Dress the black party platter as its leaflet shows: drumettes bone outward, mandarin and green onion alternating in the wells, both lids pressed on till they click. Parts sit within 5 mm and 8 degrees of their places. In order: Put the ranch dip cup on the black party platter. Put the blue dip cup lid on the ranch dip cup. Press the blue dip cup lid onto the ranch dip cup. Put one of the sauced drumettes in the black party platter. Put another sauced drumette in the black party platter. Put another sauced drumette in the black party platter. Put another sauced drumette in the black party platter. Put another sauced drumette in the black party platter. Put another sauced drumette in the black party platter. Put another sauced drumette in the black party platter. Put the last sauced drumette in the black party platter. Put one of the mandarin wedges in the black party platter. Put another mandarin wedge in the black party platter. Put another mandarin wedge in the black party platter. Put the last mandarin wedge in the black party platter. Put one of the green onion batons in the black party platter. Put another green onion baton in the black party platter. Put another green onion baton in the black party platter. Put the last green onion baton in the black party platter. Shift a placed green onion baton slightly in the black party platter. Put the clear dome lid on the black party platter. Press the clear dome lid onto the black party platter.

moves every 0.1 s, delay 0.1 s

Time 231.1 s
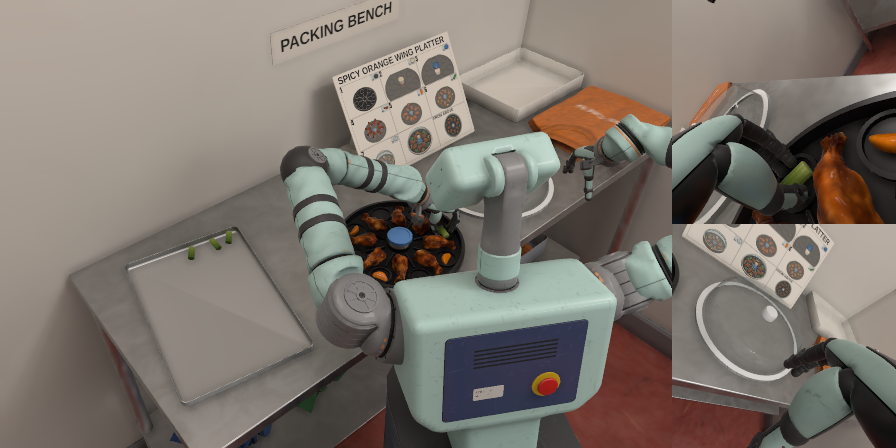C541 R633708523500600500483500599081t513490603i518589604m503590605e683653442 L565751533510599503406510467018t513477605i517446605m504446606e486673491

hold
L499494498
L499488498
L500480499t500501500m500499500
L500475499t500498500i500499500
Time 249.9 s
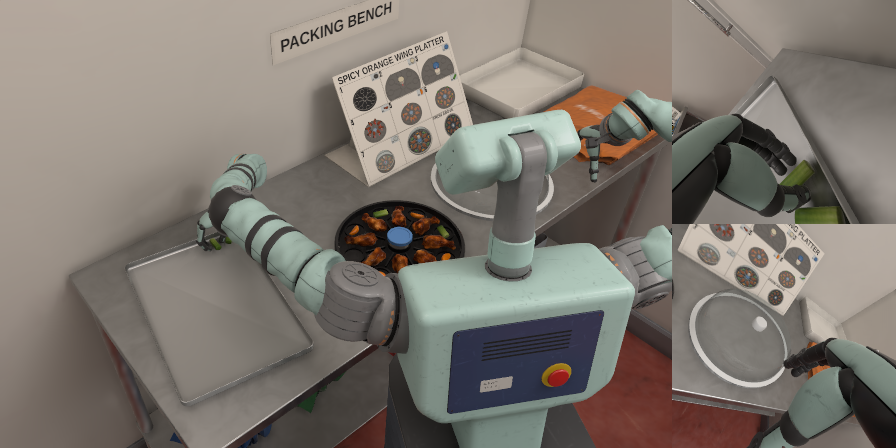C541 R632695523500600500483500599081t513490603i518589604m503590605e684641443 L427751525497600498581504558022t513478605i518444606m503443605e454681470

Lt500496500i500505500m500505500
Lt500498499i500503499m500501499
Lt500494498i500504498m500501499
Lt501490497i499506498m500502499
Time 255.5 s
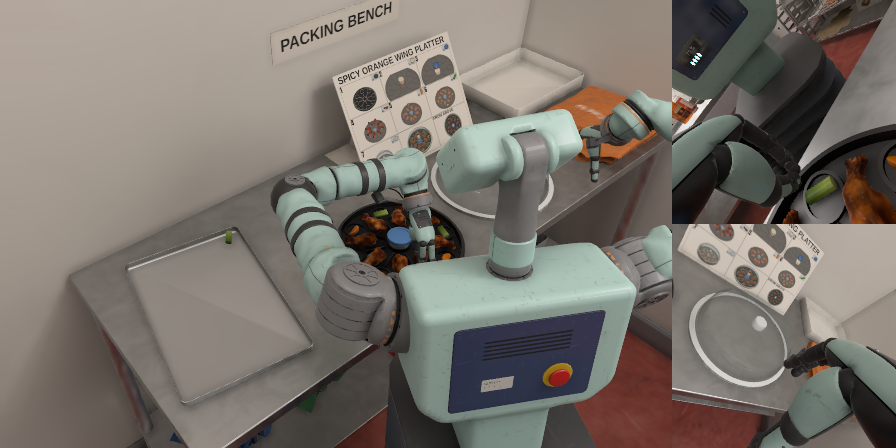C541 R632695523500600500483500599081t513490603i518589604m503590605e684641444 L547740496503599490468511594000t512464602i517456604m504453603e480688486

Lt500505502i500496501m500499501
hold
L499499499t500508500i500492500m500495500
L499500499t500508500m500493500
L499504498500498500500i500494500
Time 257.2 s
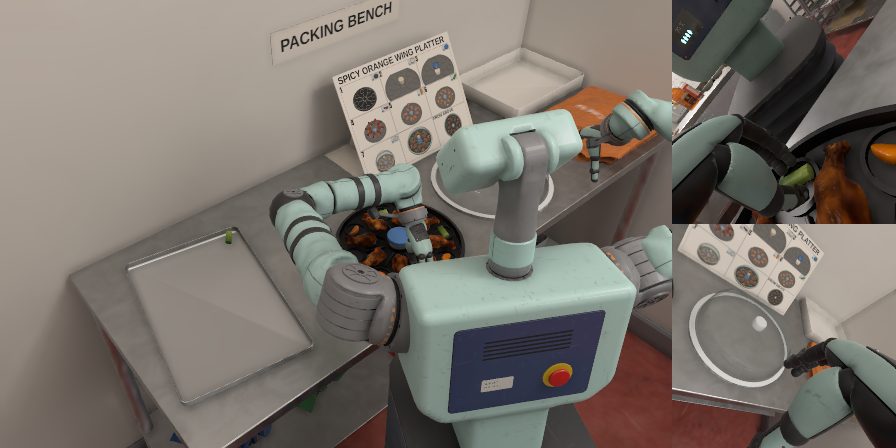C541 R632695523500600500483500599081t513490603i518589604m503590605e684641444 L546750496504599488460513591020t512477604i518445605m504444605e479695485

L499498498
L499495497
L500492498
L500489499
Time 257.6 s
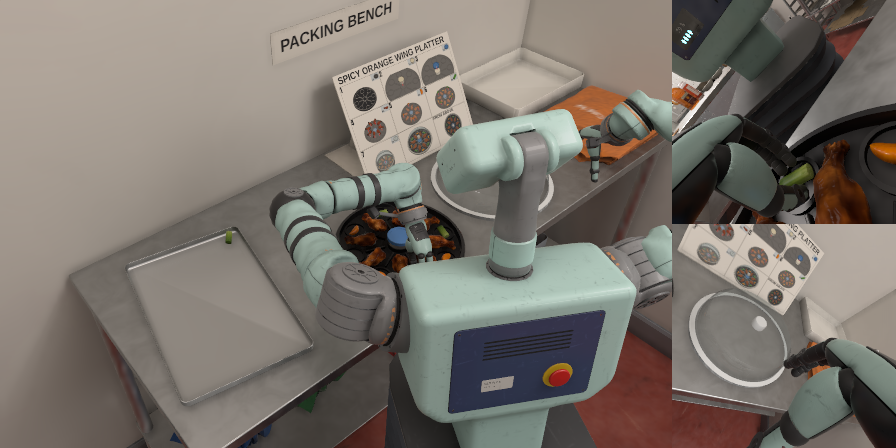C541 R632695523500600500483500599081t513490603i518589604m503590605e684641444 L546749497504599488460513591020t512477604i518445605m504444605e479694485

L499486499
L499486499
L499488499
L499491499
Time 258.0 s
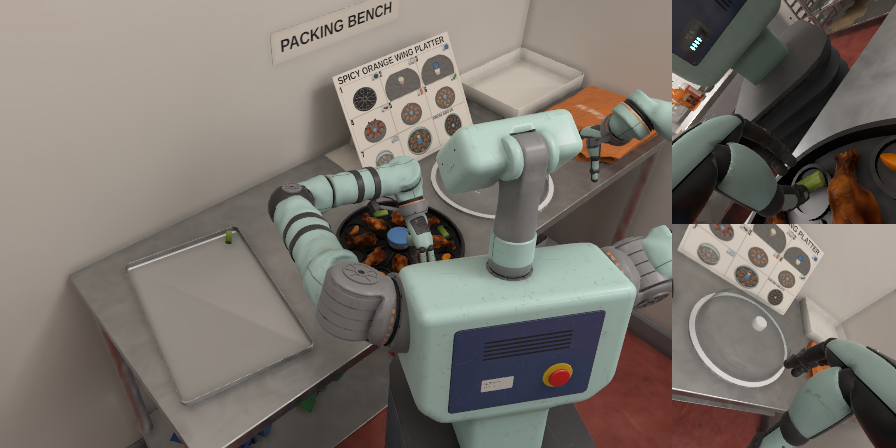C541 R632695523500600500483500599081t513490603i518589604m503590605e684641444 L546744497504599488460512591020t512477604i518445605m504444605e479691485

hold
hold
hold
L499493499
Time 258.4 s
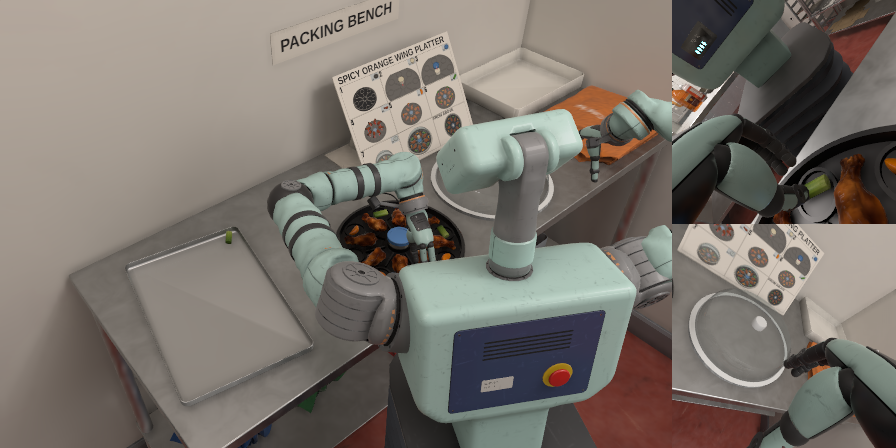C541 R632695523500600500483500599081t513490603i518589604m503590605e684641444 L546742497504599488460513591020t512477604i518445605m504444605e478690485

L499487499i500499500
L496486499500499500500t501496500i500502500m500501500
L491488501501496500500t500499500i500501500e491500496
L478492505501491500500t500496500i500502500e480504490
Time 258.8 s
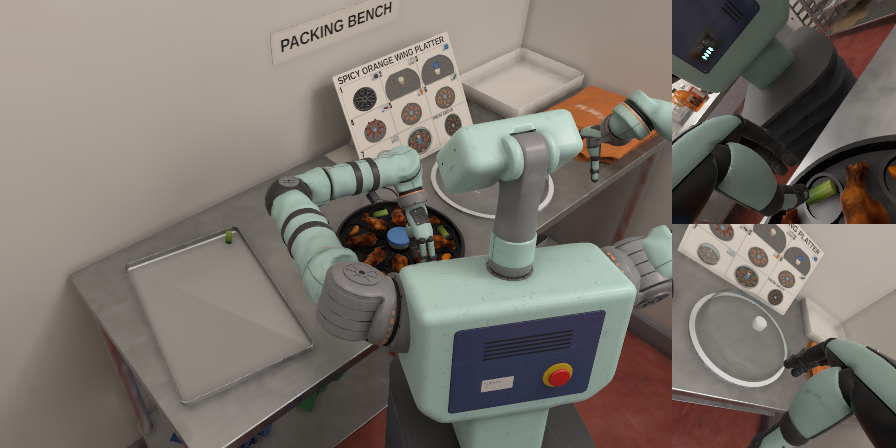C541 R633695523500600500483500599081t513490603i518589604m503590605e684641444 L545738497504599488459512590018t513475604i518445605m504444605e477688485

L463497509501486501500t500501500i500500501
L449499513501480501500
L440499515501476501500i500499500
L435498516501475501500
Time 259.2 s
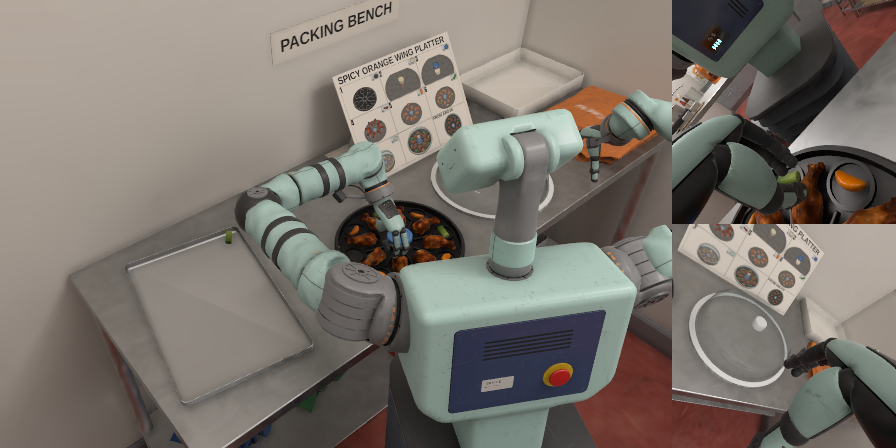C541 R632695523500600500483500599081t513490603i518589604m503590605e684641444 L527737502506599491437510577018t513475604i518445606m504445605e464688477

L434499517501474502500
L435499517502474502500
L435499517502474502500e478492474
L435499518501474502500e484492479
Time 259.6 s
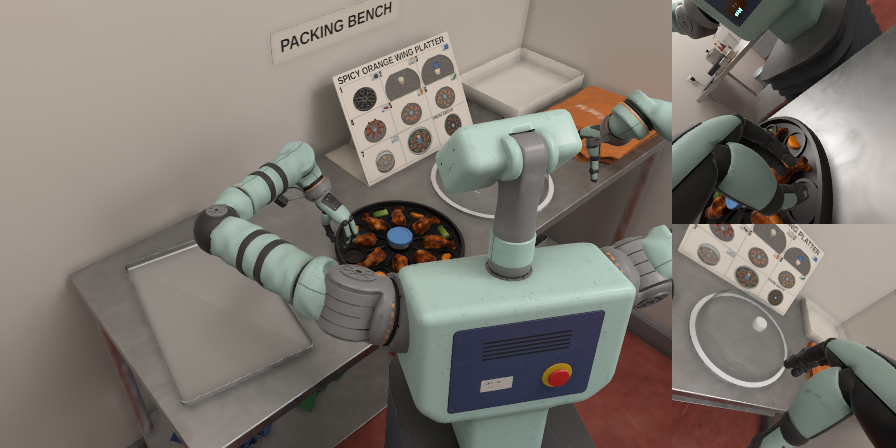C541 R632695523500600500483500599081t513490603i518589604m503590605e685641444 L502737510506600495414508551018t513476604i518445605m504445605e448686462

L435499518501474503500
L435498518501474503500e492503487
L435498518501474503500e495513491
L436499518501474503500e499518497
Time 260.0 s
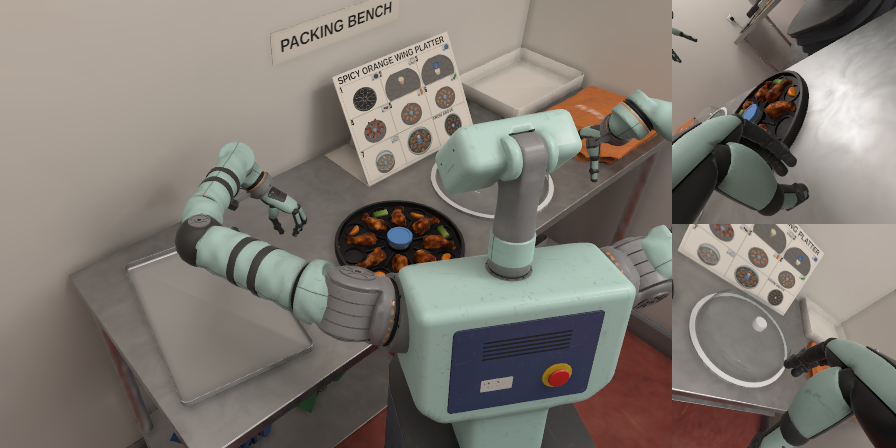C541 R632695523500600500483500599081t513490603i518589604m503590605e685641444 L473737518505600498401505513018t513476604i518445605m504445605e441684453

L437500517500474503500e504520505
L443503516500476503500e509518512
L451508514500479502500e514515519
L466509509500485502500e514510519
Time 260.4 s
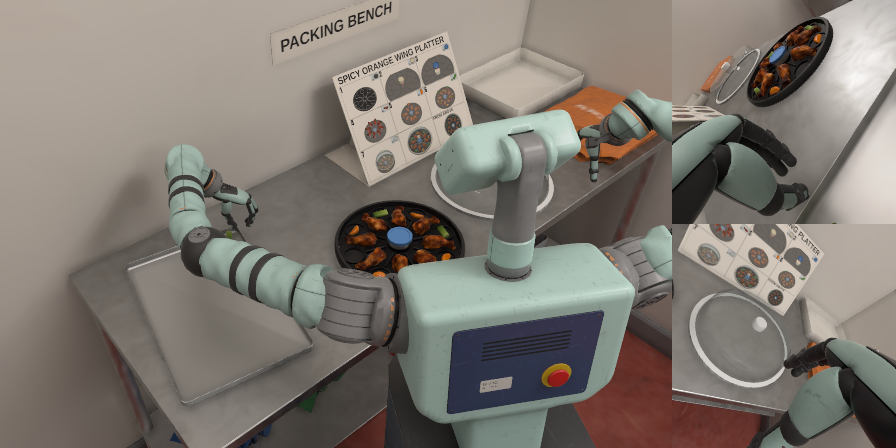C541 R632695523500600500483500599081t513490603i518589604m503590605e684641444 L442738527502600500404502471018t513476604i518445605m504445605e443692454

L481507506500492502500
L493503503500496502500
hold
L502499499
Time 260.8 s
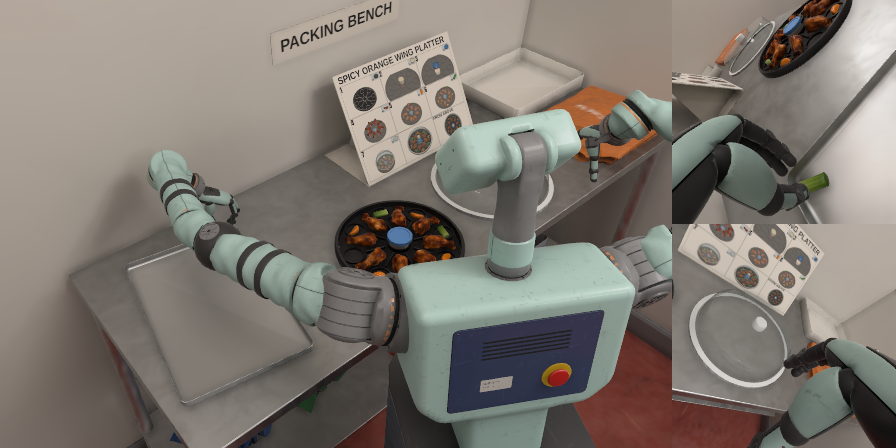C541 R632695523500600500483500599081t513490603i518589604m503590605e684641444 L434741529501600499409500459018t513476604i518445605m504445605e447694460

hold
hold
hold
L503498499
L504497499
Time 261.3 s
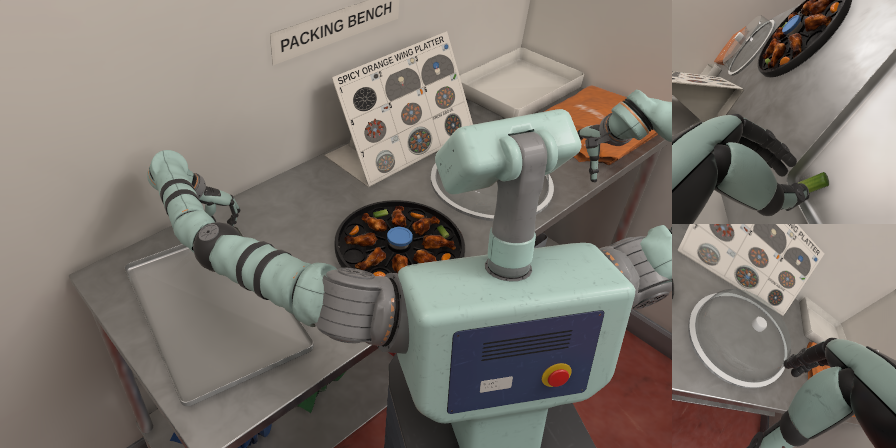C541 R632695523500600500483500599081t513490603i518589604m503590605e684641444 L434741529500600499409500459018t513476604i518445605m504445605e447694460

hold
hold
L501506499
L500512499
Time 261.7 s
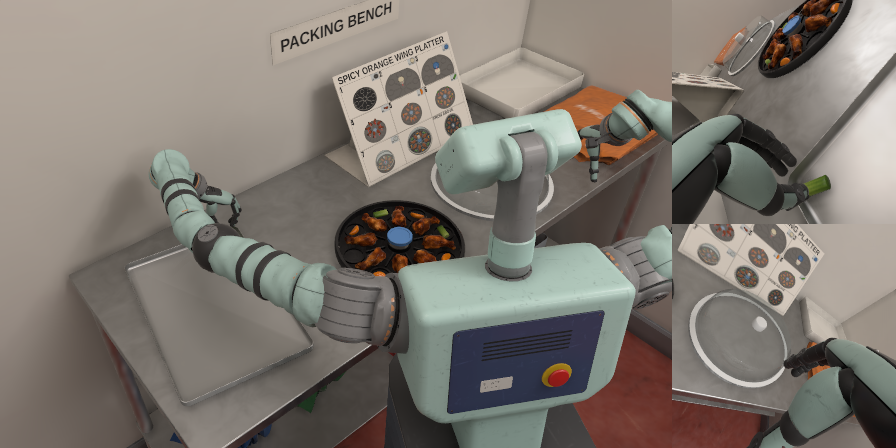C541 R632695523500600500483500599081t513490603i518589604m503590605e684641444 L434741529500600499409500459018t513476604i518445605m504445605e447694460

L500515499
L501515498
L501511498501501500500
L500507498
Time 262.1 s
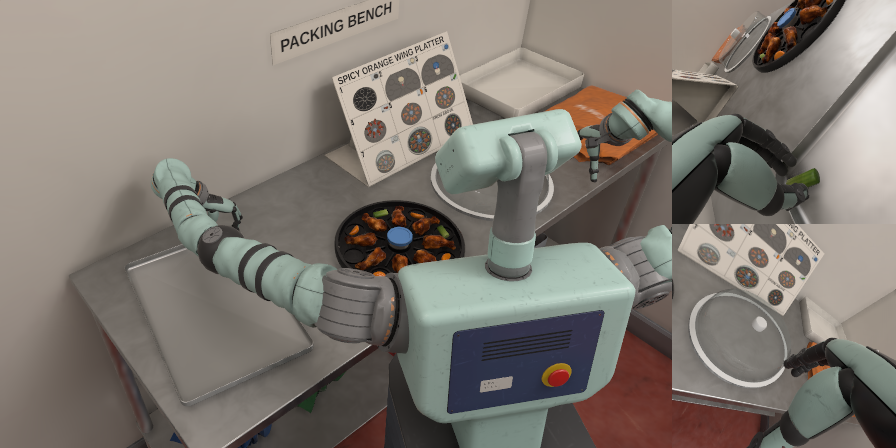C541 R632695523500600500483500599081t513490603i518589604m503590605e684641444 L434748530500600499409500460018t513476604i518445605m504445605e448697461

L499503497
L498500495
L495500493
L492499491m499501500
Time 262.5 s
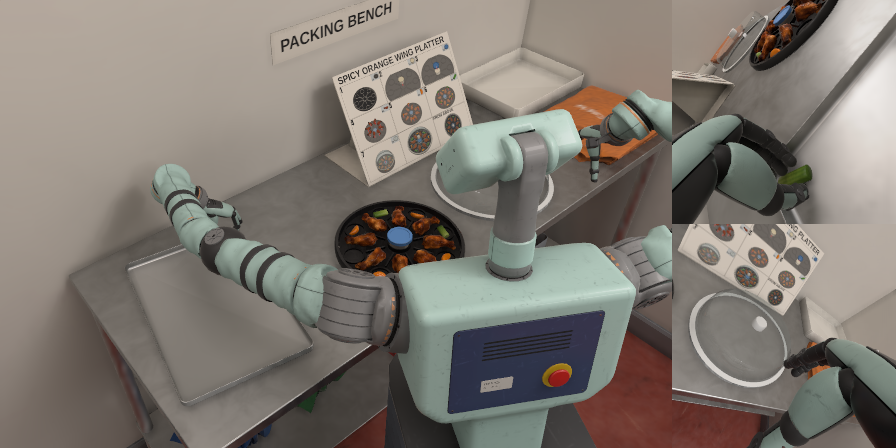C541 R632695523500600500483500599081t513490603i518589604m503590605e684641444 L434750529501600500408501460019t513476604i518445605m504445605e449698461

L490499489
L491500489
L494499491
L496499494m500501501
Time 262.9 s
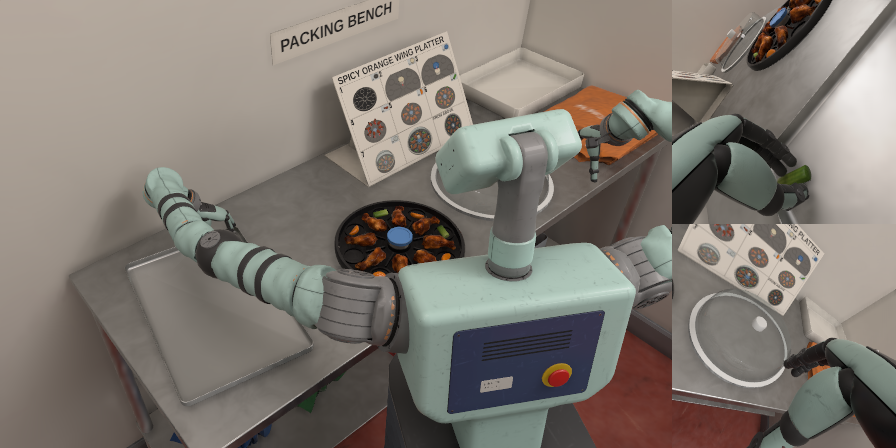C541 R632695523500600500483500599081t513490603i518589604m503590605e684641444 L430750526501600500408501460019t513476604i518445605m503444605e447698459

L499495497
L501490499m501500500
L501484498
L501481498
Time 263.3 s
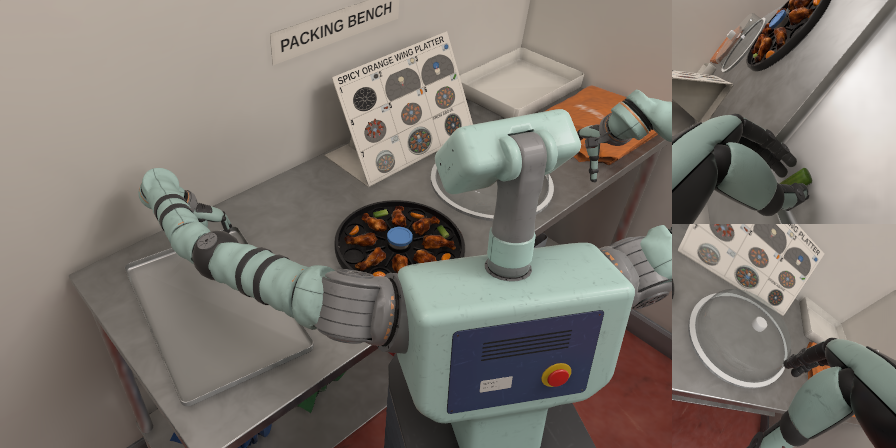C541 R632695523500600500483500599081t513490603i518589604m503590605e684641444 L429748524501600500408501460018t513476604i518445605m503445606e446698458

L501487498
L501494498
hold
hold
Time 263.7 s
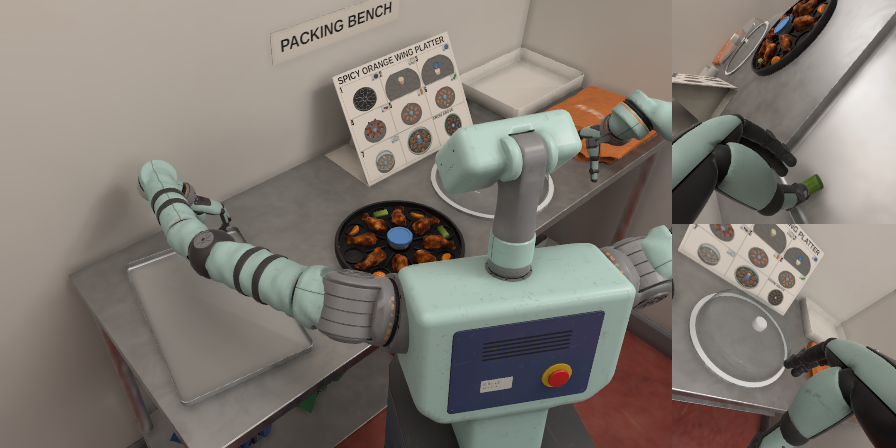C541 R632695523500600500483500599081t513490603i518589604m503590605e684641444 L429743524500600500408500460018t513476604i518445605m504445605e445696457

hold
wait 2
L500498498
hold
hold
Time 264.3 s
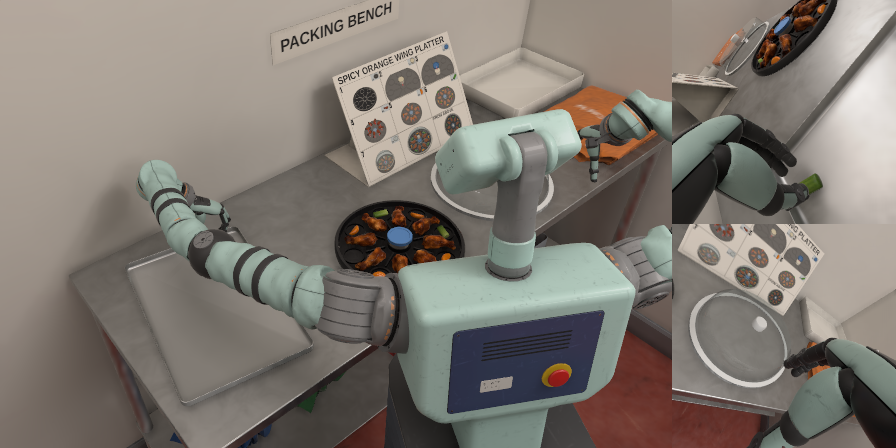C541 R632695523500600500483500599081t513490603i518589604m503590605e684641444 L428743524500600500408500460018t513476604i518445605m504445605e445696457

hold
L501494498
L501488498
L501478499
L502470499
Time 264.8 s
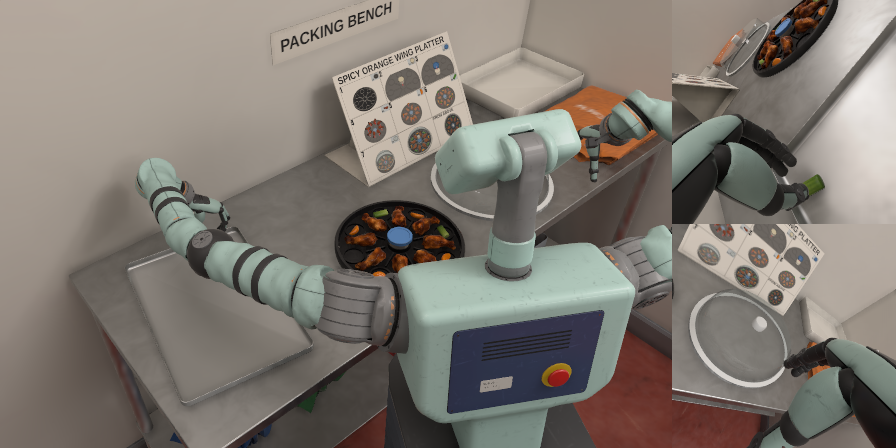C541 R632695523500600500483500599081t513490603i518589604m503590605e684641444 L428741524500600500408500460018t513476604i518445605m504445605e444695456

L501466498
L501464498
L501464499e503488506
L501464499e504488508
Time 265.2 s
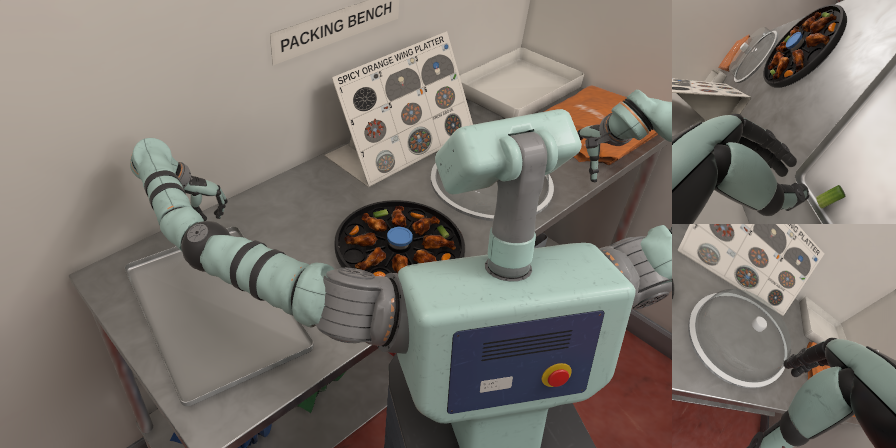C541 R632695523500600500483500599081t513490603i518589604m503590605e684641444 L428727524500600500408500460018t513476604i518445605m504445605e443689456

L501466499
L501468498
L502476498
L501485498
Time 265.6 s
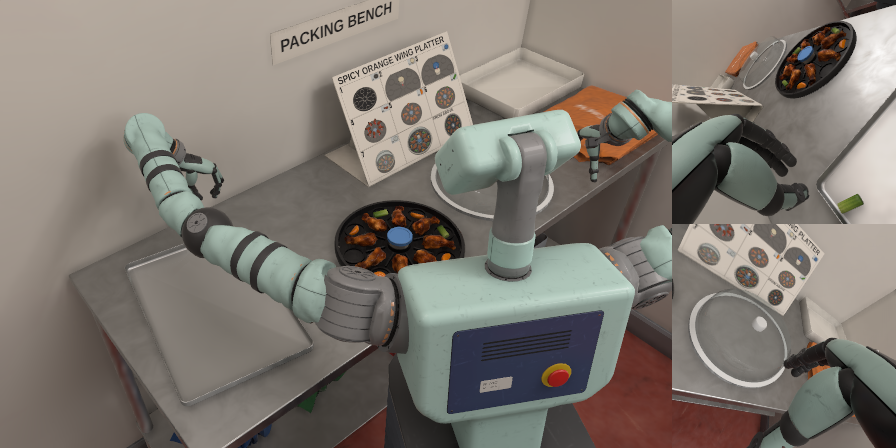C541 R632695523500600500483500599081t513490603i518589604m503590605e684641443 L428713524500600500408500460018t513476604i518445605m504445605e444683458

L501492499
hold
hold
hold
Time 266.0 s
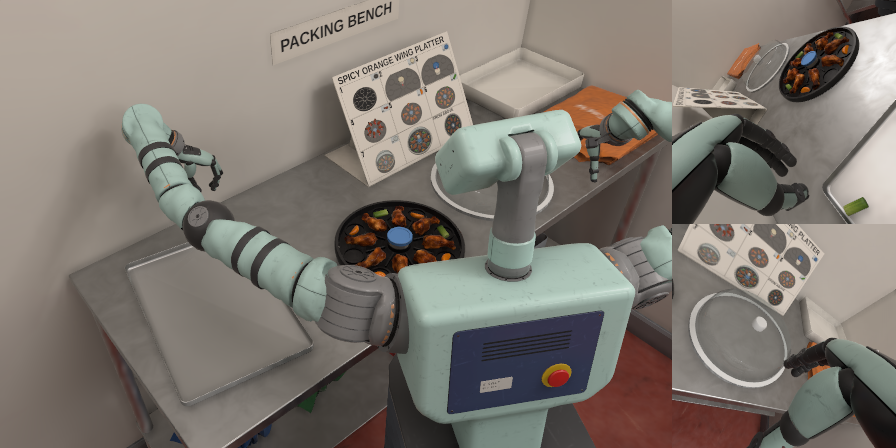C541 R632695523500600500483500599081t513490603i518589604m503590605e684641443 L428709524500600500408500460018t513476604i518445605m504445605e445680459

B500501500
B496508500
B489520500
B481533500
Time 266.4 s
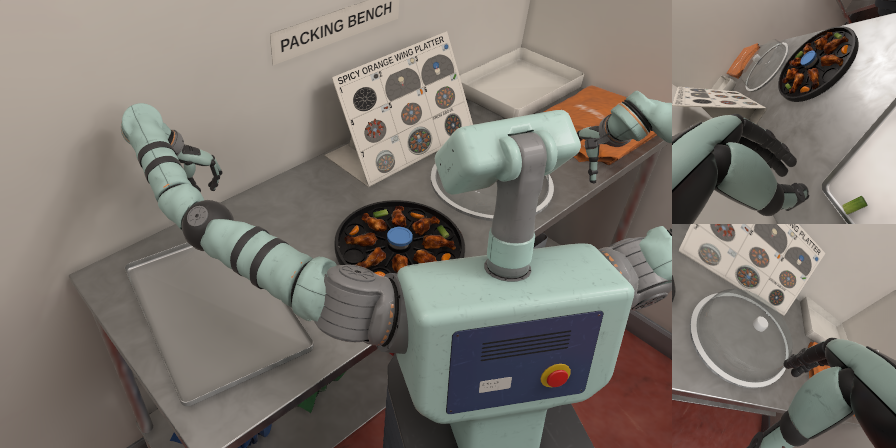C541 R631696522499600499483501599081t513490603i518589604m503590605e683641443 L427709523500600500408500460018t513476604i518445605m504445605e443680458

B476541501
B475545501
B477543501
B481535500
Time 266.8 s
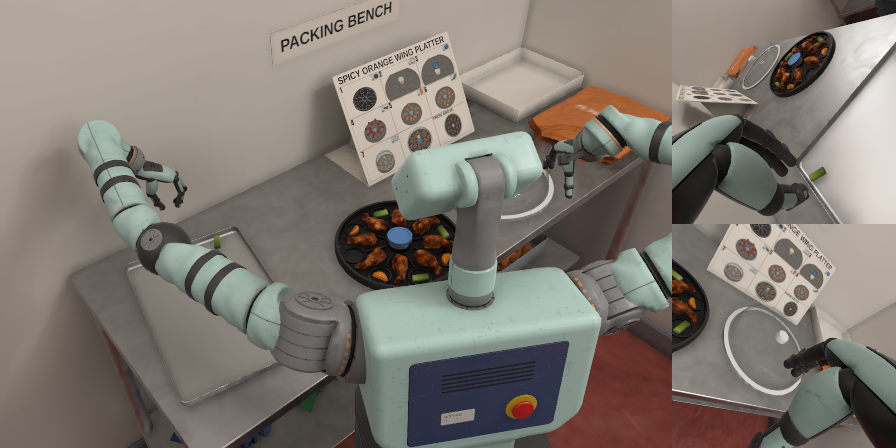C541 R613694507500600500483500599081t513490603i518589604m503590605e668641430 L409709508501600501408501460018t513476604i518445605m504445605e428680445

B487522500
B494509500
hold
hold
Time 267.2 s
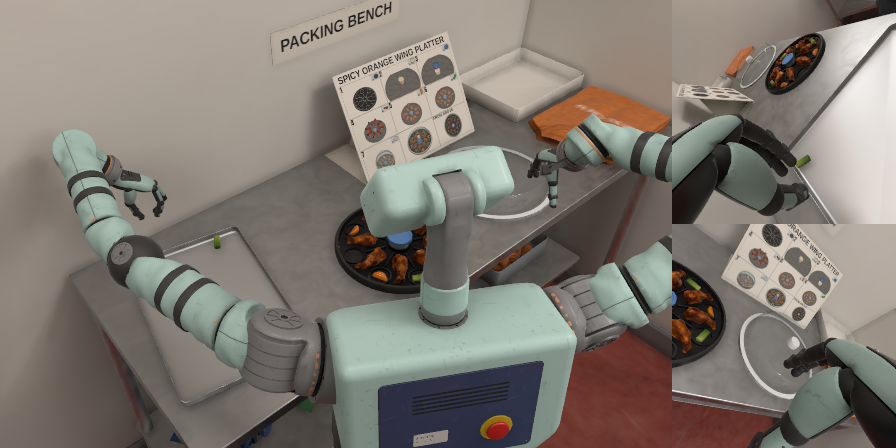C541 R606695502500600500483500599081t513490603i518589604m503590605e659642423 L402709503501600500408501460018t513476604i518445605m504445605e419680438

hold
hold
hold
hold
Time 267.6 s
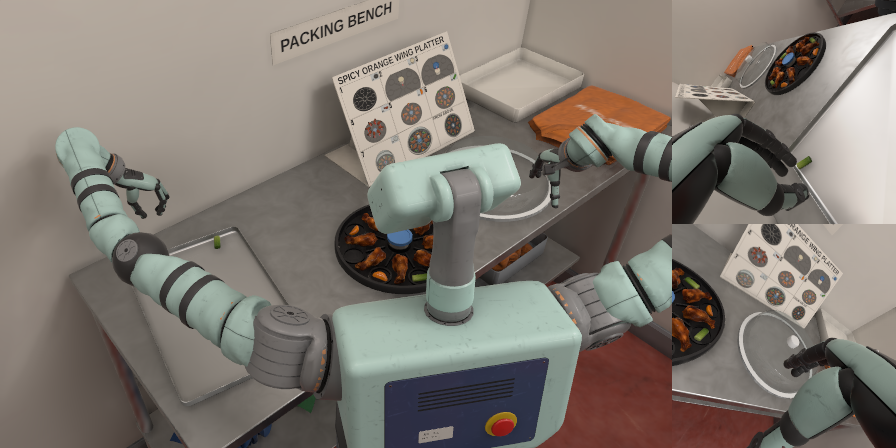C541 R606695502500600500483500599081t513490603i518589604m503590605e659641423 L403709503500600500408500460018t513476604i518445605m504445605e419680438

hold
hold
R502502499 L502501499
R500509499e498508503 L500509499e499514503
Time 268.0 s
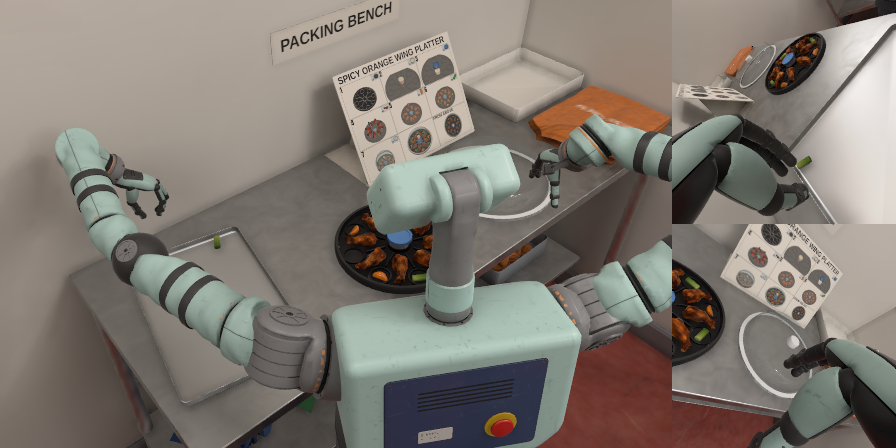C541 R607695503500600500483500599081t513490603i518589604m503590605e659641423 L403709503500600500408500460018t513476604i518445605m504445605e419680438

R500517500499500500500e496515503 L500518499499500500500e496527503
R500524501e495520502 L500525500e493533502
R500527501e495520501 L500528501e492534499
R501524499e495519500 L501524500e492531498
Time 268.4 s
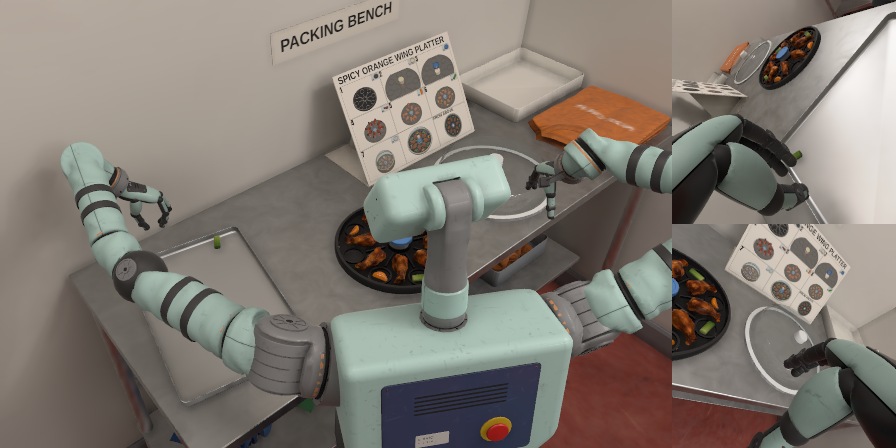C541 R606703503500600499483501599081t513490603i518589604m503590605e658647424 L403718503500600499408500460018t513476604i518445605m504445605e417690438

R501518497e495518499 L501518498e492526499
R501517497e495518499 L501516497e493524499
R501517498e495519499 L501517497e493524499
R501517498e495520498 L501517498e493524499
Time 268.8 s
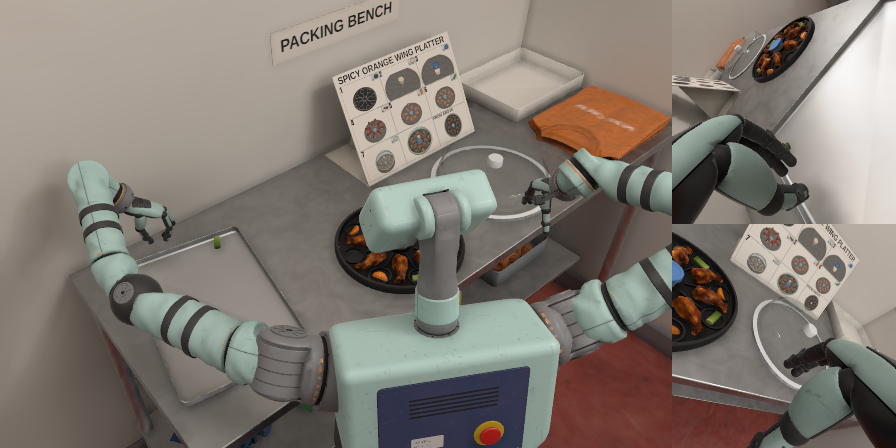C541 R606715503500600499483501599081t513490603i518589604m503590605e655654422 L403729504500600499408500460018t513476604i518445605m504445605e413703436

R501515498e495521496 L501514498e493521499
R501509497501500500500e495522494 L501507497e493517499
R502501497e498514496 L501499497501500500500
R502497497 L501495497
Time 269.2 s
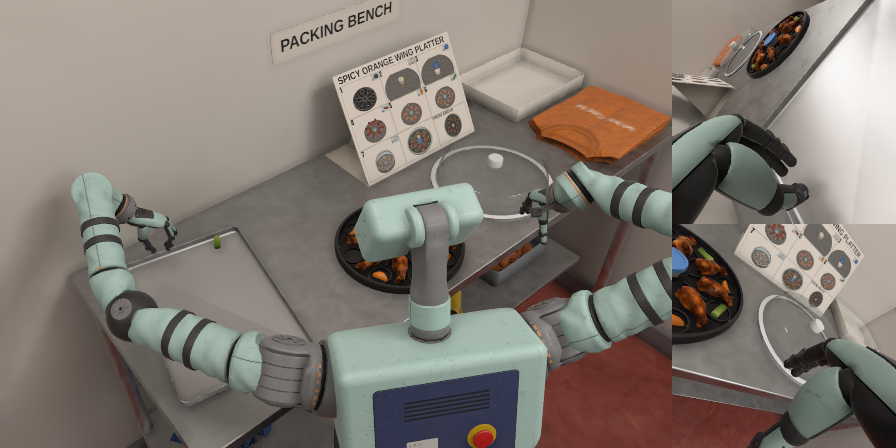C541 R606721503500600500483500599081t513490603i518589604m503590605e653664419 L403735503500600499408500460018t513476604i518445605m504445605e410712435

hold
hold
hold
L505500504500501499500
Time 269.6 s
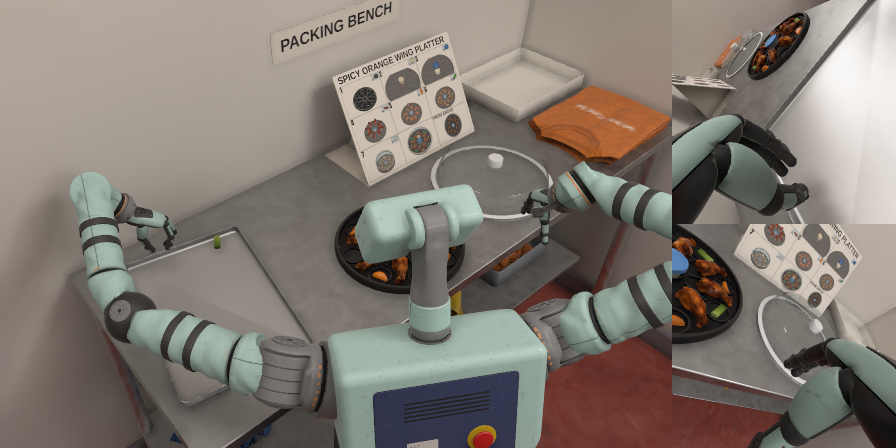C541 R607720502500600500483500599081t513490603i518589604m503590605e653665418 L403733503500600500408500460018t513476604i518445605m504445605e409712434

L510500508501503499500t500504500i500497500m500497500
R501499499 L518500515501505499500
L526501521500507499500t500503500
L533505529500509498500
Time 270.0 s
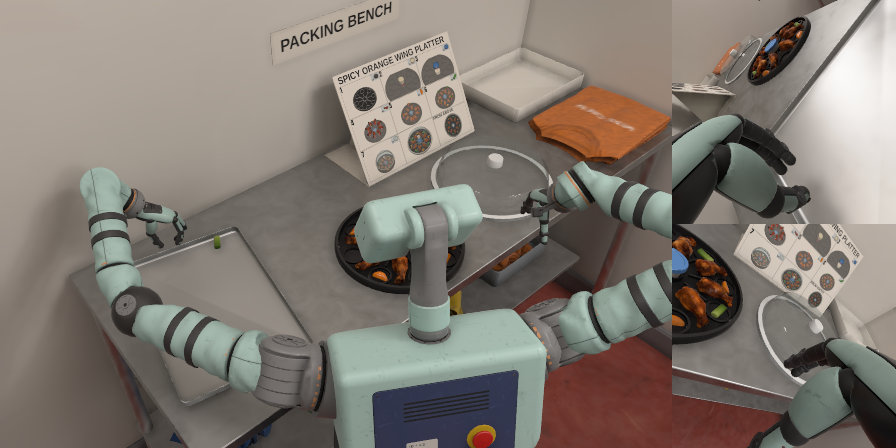C541 R606720502500600500483500599081t513490603i518589604m503590605e653665418 L407734507502600501407502464023t513478604i518443605m504443605e411713438

L538509533501511498500
L536512531501510498500
L530512525501508499500
L520508516501506499500
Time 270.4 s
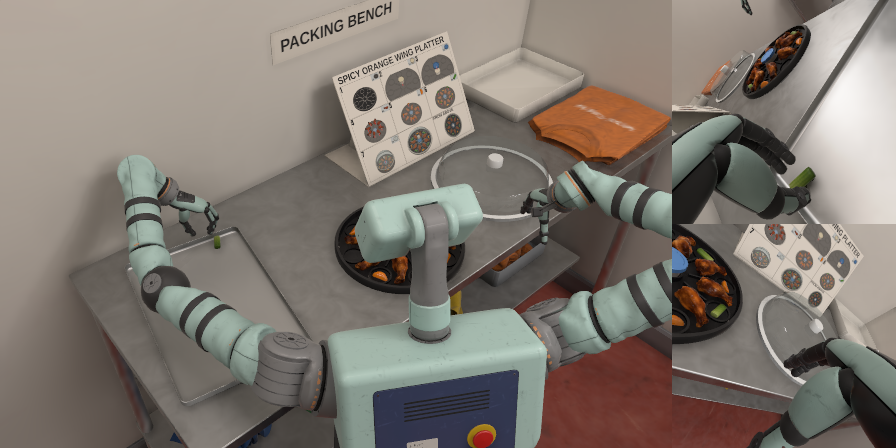C541 R606720502500600500483500599081t513490603i518589604m503590605e653665419 L424739522505600500402505480025t512479604i518442605m504442605e420715453

L512504508
L506502503501501500500
hold
hold
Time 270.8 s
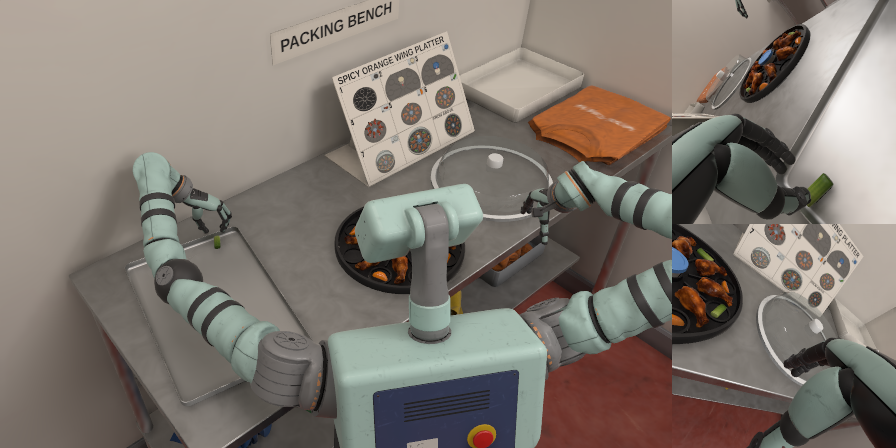C541 R606720502500600500483500599081t513490603i518589604m503590605e653665418 L428741526506600501401506484025t512479604i518442605m504442605e425716458

hold
hold
hold
L499499498
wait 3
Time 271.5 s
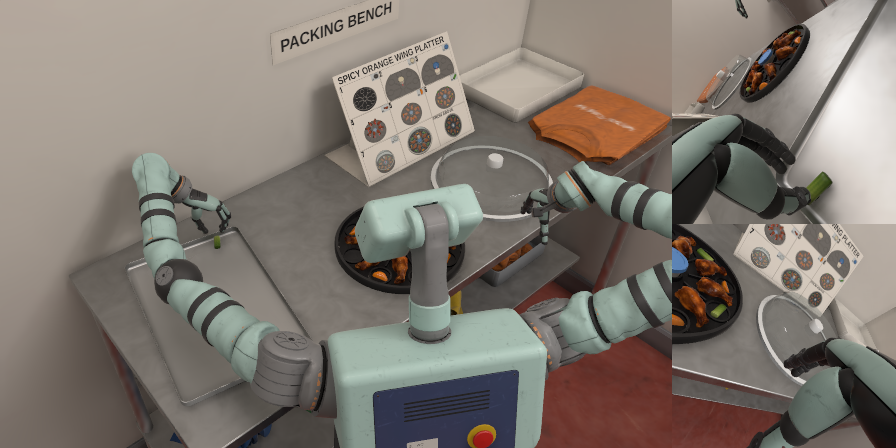C541 R606720502500600500483500599081t513490603i518589604m503590605e653665418 L428741526506600501401506484025t512479604i518442605m504442605e425716458

hold
Le500493501
Le499489499
Le499490499
hold
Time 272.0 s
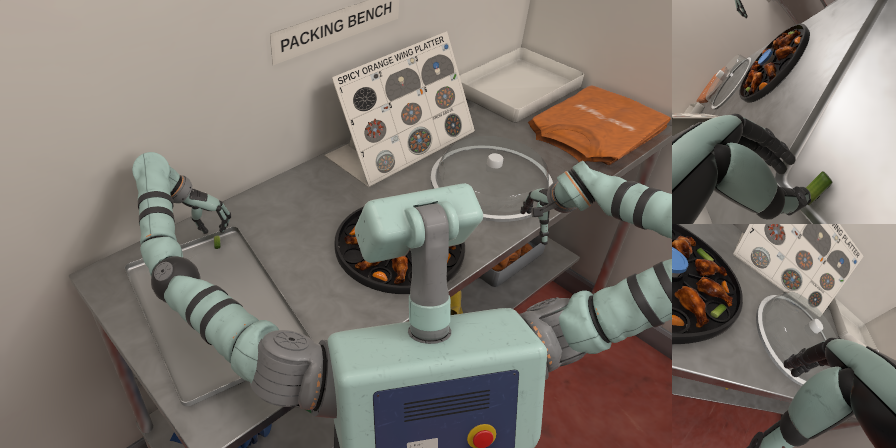C541 R606720502500600500483500599081t513490603i518589604m503590605e653664418 L428741526505600501401506484025t512479604i518442605m504442605e424713458

hold
hold
L501506498
L502513498500499500500
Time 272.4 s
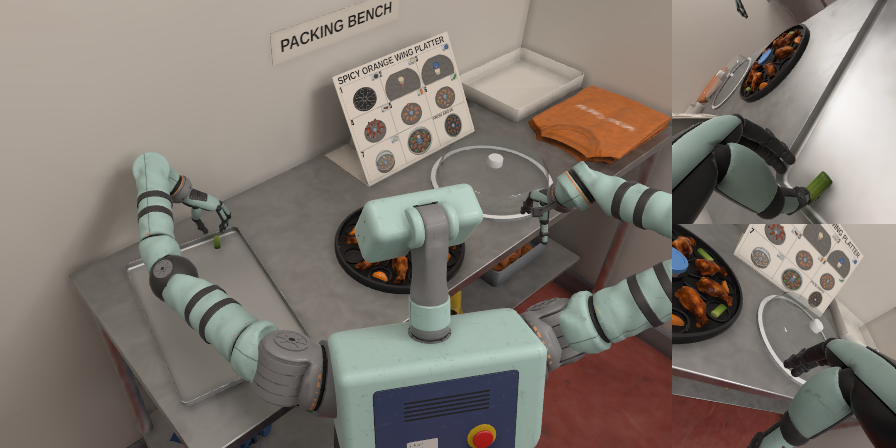C541 R606720502500600500483500599081t513490603i518589604m503590605e653664418 L428741526506600501401506484025t512479604i518442605m504442605e424712457

L501517498
L501517498
L501513498
L501508498t500497500i500503500m500503500
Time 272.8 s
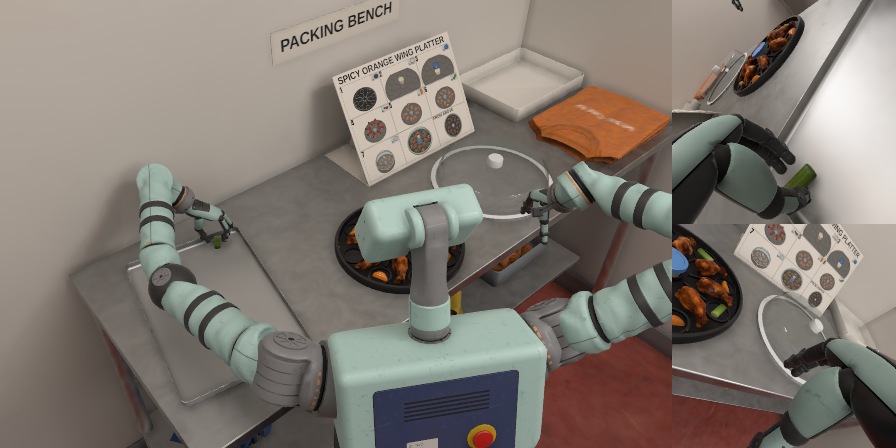C541 R606720502500600500483500599081t513490603i518589604m503590605e653664418 L428750526506600501402506483025t512479604i518442605m504442605e423717456

L501503499t500495500i500505500m500505500
Li500505500
Lt500496500i500505500m500505500
Lt500496500i500505500m500505500
